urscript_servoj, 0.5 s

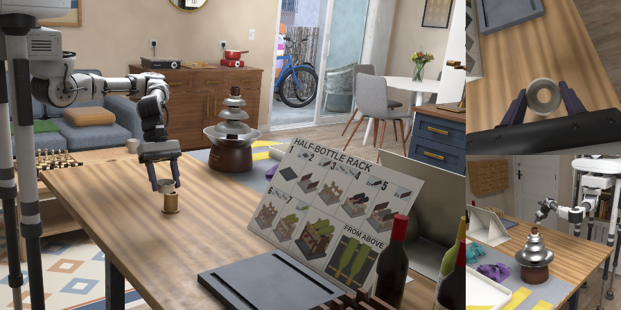R joints -16 88 94 139 112 60 -33, 423 -379 128, -4 -55 -83, -100 7 0, 54. Torso joints 658. Base. Camera -160 -1459 598, 57 77 -29, 81 -58 7
servoj([-0.2820, 1.5319, 1.6355, 2.4182, 1.9513, 1.0520, -0.5760])
rq_move(129)
set_torso([0.658])
set_base([0.000, 0.000, 0.0000])

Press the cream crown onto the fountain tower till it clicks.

servoj([-0.5784, 1.5942, 1.4718, 2.4169, 1.7425, 1.0984, -0.4952])
rq_move(159)
set_torso([0.664])
set_base([0.000, 0.000, -0.0001])
